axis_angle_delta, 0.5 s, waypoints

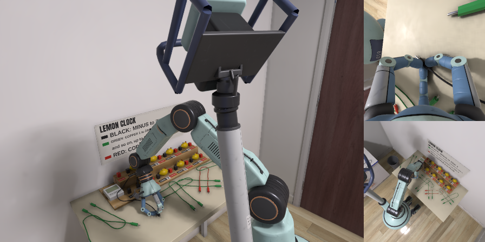R 349 182 4, -53 5 -85, 84 -9 -53, 9, tips 0 -13 130, 11 4 132, -11 4 132. Base. Camera -300 563 697, 72 -60 -34, -65 -76 -4

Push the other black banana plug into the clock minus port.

position: 1.0 0.2 4.3; rotation: -0.62 -0.76 0.18 7.8; gripper: 0.0; thumb: 0.0 0.3 0.0; index: -1.2 -0.3 -0.8; middle: 1.2 -0.4 -0.8
